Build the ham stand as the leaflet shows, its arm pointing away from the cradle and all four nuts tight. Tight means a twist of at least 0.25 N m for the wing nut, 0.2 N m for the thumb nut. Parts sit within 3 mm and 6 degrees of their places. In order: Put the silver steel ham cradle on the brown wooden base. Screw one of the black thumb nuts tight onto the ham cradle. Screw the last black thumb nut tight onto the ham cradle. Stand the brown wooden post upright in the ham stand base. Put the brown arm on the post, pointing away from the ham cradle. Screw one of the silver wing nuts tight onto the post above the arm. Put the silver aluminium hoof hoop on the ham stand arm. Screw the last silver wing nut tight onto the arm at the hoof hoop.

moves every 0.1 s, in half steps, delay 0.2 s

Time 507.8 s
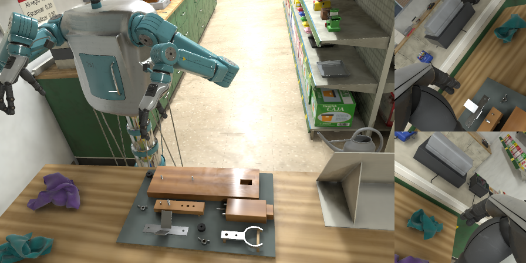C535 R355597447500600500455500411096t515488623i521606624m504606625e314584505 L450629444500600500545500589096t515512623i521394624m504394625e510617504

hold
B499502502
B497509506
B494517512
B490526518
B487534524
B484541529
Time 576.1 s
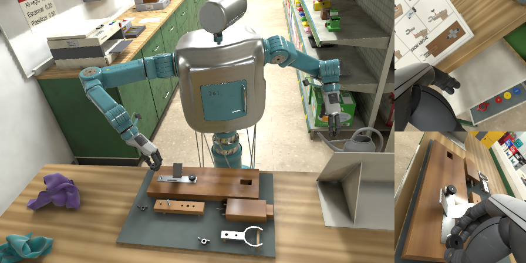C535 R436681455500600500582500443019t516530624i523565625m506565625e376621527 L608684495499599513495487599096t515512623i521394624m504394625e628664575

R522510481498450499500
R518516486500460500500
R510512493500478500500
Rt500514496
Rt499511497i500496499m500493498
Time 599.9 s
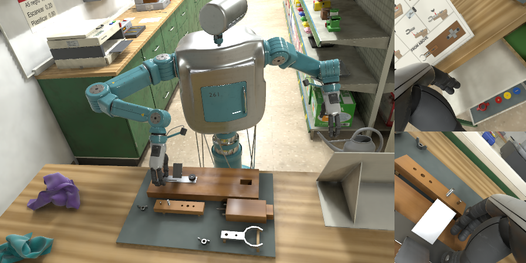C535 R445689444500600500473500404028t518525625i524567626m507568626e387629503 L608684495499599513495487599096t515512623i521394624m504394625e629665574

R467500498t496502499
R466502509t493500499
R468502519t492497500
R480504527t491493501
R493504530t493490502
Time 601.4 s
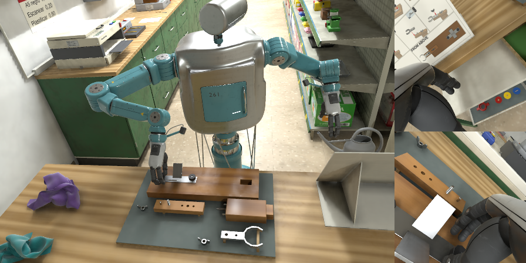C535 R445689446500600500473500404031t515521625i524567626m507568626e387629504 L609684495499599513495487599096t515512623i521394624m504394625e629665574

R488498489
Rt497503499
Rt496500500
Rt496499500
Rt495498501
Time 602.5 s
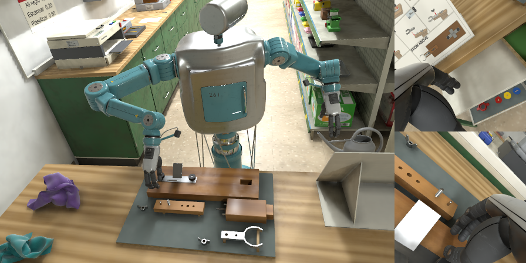C535 R439688442500600500472500404018t517534623i524567626m507568626e385629506 L609684495499599513495487599096t515512623i521394624m504394625e629665574

R502502527t498491501
R512500521t501497500
R522500514t504502500
R530500507t504504500
R532500497t503503500i499500500
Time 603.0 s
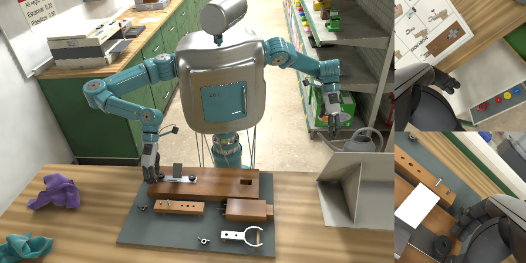C535 R438689448500600500473500404029t511522624i524567626m507568626e382629511 L608684495499599513495487599096t515512623i521394624m504394625e629665574

R531500486t503503500
R524500478t505504500e520496470
R513500472t505506500
R500498473t503507499
R487500478t501506499
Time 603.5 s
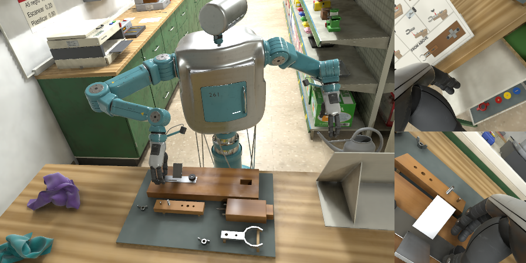C535 R445689446500600500473500404029t515523625i523567626m507568626e386629504 L608684495499599513495487599096t515512623i521394624m504394625e629666574

R476500485t500504499
R468500493t499502499
R465500504t496501499
R466502515t493498500
R475504524t492495501
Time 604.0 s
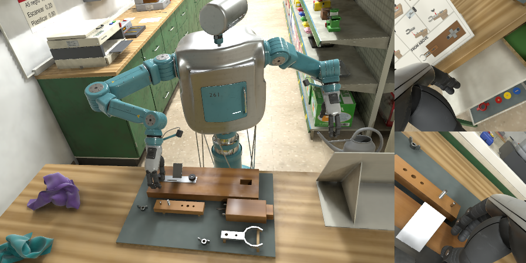C535 R441688441500600500473500404020t522532623i523567626m507568626e386629505 L609684495499599513495487599096t515512623i521394624m504394625e629666574

R486504529t492491502
R500504530t494490502
R512502524t497491502
R522500514t500495501
R530500507t503500500
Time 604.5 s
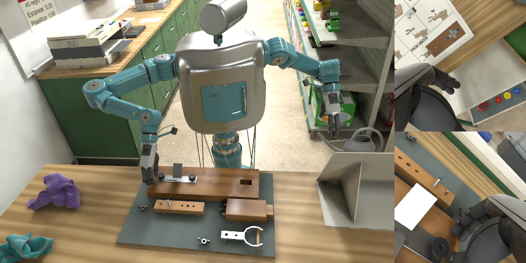C535 R437689447500600500473500404025t512527624i523567626m507568626e382629511 L608684495499599513495487599096t515512623i521394624m504394625e629666574

R532500497t504502500
R530500487
R524500478t505504500
R513500472t505506499e514492478
R500500473t504507499
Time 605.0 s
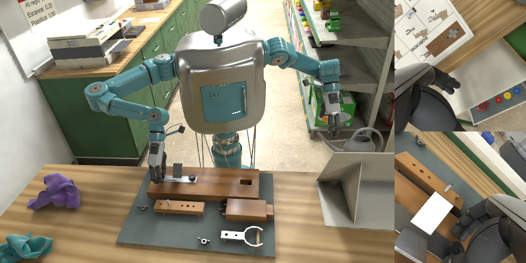C535 R444689447500600500473500404030t513522625i523567626m507568626e385630506 L608684495499599513495487599096t515512623i521394624m504394625e629666574

R488500476t502506499
R476500485t500504499
R469500494t498501500
R465500504
R466502515t493498500
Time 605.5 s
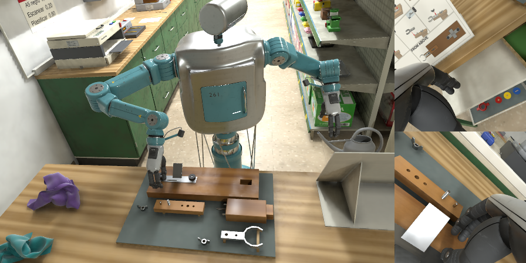C535 R442689441500600500473500404023t521529624i523567626m507568626e387629503 L609684495499599513495487599096t515512623i521394624m504394625e629665574

R474504525t492494501
R486504529t492491501
R500504530t495489502
R514502525t497491501
R522500517t499494501
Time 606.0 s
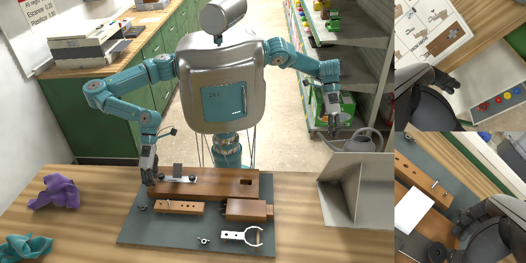C535 R436689446500600500473500404023t513529624i523567626m507568626e383628510 L608684495499599513495487599096t515512623i521394624m504394625e629665574

R530500507t502500500
R531500496t503503500
R530500487t503504500
R524500478t504505500
R513500472
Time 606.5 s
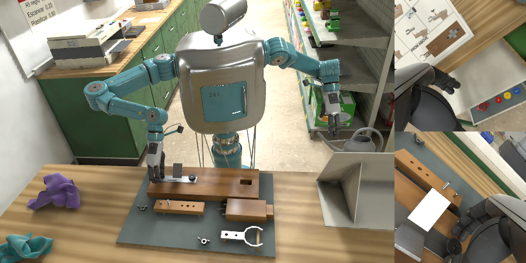C535 R442689448500600500473500404030t512522625i523567626m507568626e384629507 L608684495499599513495487599096t515512623i521394624m504394625e629665574

R498500473t503506499
R487500478t501506499
R486500485
Rt498504499
Rt497502499
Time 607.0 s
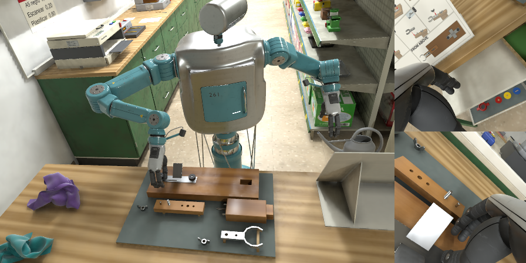C535 R444689442500600500473500404025t519527625i523567626m507568626e387630503 L608684495499599513495487599096t515512623i521394624m504394625e629665574

Rt496500500
hold
R494500501t496497500
R482500501t495497500
R469500504499498502500t494496500
R466502512
R469504522t492492501
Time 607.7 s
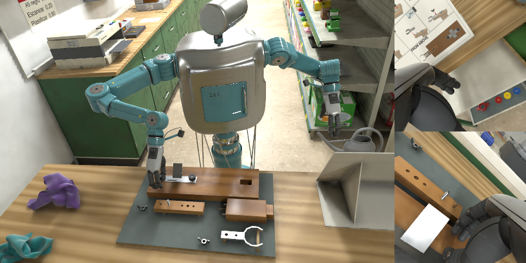C535 R442688441500600500473500404021t519531624i523567626m507568626e387630504 L609684495499599513495487599096t515512623i521394624m504394625e629665574

R481506528t493490502
R496504529t496489502e490492517
R508500523t500494501
R517498518t503501500
R524500511t504503500
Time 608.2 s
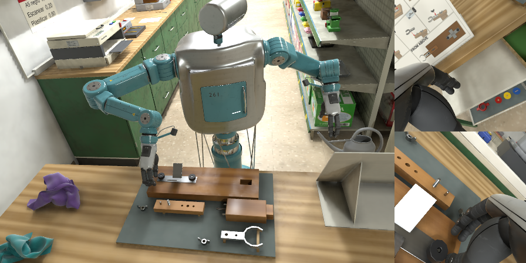C535 R436689446500600499474499404028t511524624i523567626m507568626e382629511 L608684495499599513495487599096t515512623i521394624m504394625e629666574

R529500502t504504500
R532500491
R530500483t504503500
R522500474t505505500
R507500470t504506499
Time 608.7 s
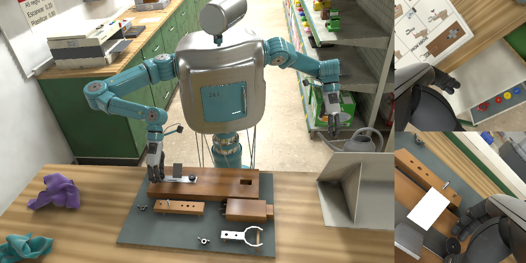C535 R442689448499600500474499404029t512523625i523567626m507568626e385629507 L608684495499599513495487599096t515512623i521394624m504394625e629665574

R492500474t502506499
R482500481
R473500490t499503499
R467500498t497503499
R464500508t493502499
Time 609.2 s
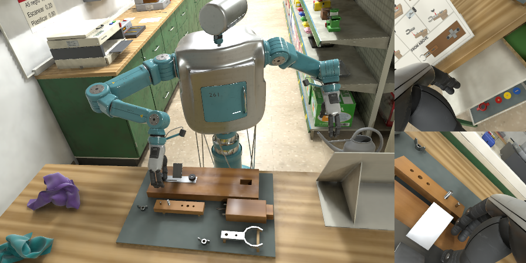C535 R444689442500600500474500403025t519527625i523567626m507568626e387629503 L608684495499599513495487599096t515512623i521394624m504394625e629665574

R467502520t491498500
R480504527t491493501
R493504530t494491502
R506502525t497492502
R517500520t500495501
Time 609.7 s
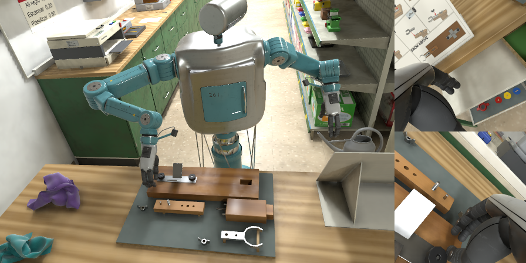C535 R436689444500600499473499404019t514533623i523567626m507568626e383629510 L608684495499599513495487599096t515512623i521394624m504394625e629666574

R526500512t502499501
R530500500t503501500
R532500491t504502500e522496467
R528500483
R519498474t505505499
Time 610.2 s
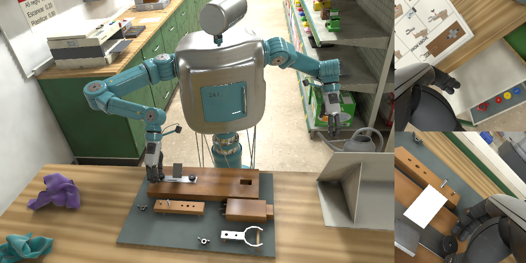C535 R441689449499600499474499404028t512524625i523567626m507568626e384630508 L608684495499599513495487599096t515512623i521394624m504394625e629666574

R507498470t504506499
R494500471t502506499
R485500476t500505499
R473500490
R466500502t498502500
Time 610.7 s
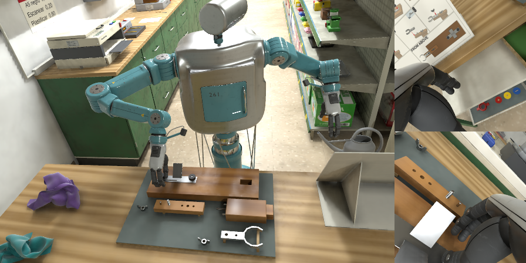C535 R444689443500600500474499404025t518527624i523567626m507568626e388629503 L608684495499599513495487599096t515512623i521394624m504394625e629665574

R463502512t496499500
R467504520t493496501
R480504527t493492501
R494504531t494490502
R506502529t497491502
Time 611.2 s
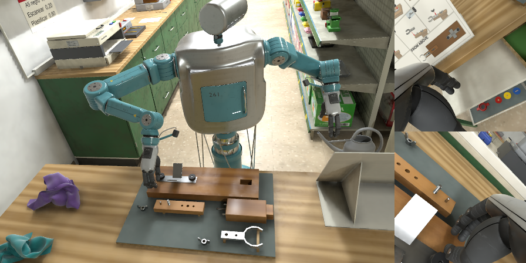C535 R437688443500600499473499404017t518535623i523567626m507568626e384629509 L608684495499599513495487599096t515512623i521394624m504394625e629665574

R515500524t499493501
R526500509t502499500
R534500498t502502500
R533500490t502503500
R528500483t503504500
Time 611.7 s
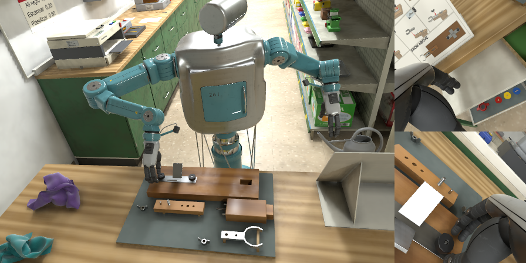C535 R439689449500600499474499404029t513523625i523567626m507568626e383629510 L608684495499599513495487599096t515512623i521394624m504394625e629665574

R519500474t504505499
R507500470t504507499e512492481
R494500471
R488498476t500505499
R491500488t499503499
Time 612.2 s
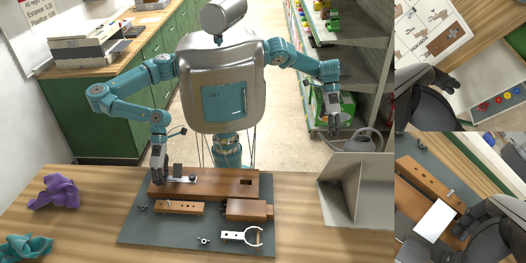C535 R445689444499600500474500404027t517525625i523567626m507568626e387629503 L608684495499599513495487599096t515512623i521394624m504394625e629665574

hold
Rt498498501
Rt498497501
Rt498496501
R489500502
R475500504t498495501
R464500511t496495500
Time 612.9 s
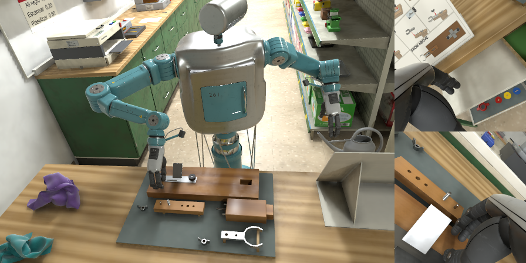C535 R444689441500600499474499404023t516529624i523567626m507568626e388629503 L608684495499599513495487599096t515512623i521394624m504394625e629665574

R464502518t493494500
R471504526503500500500t490491501
R483506532t490488502
R499504532t493487502
R510500527t497492501
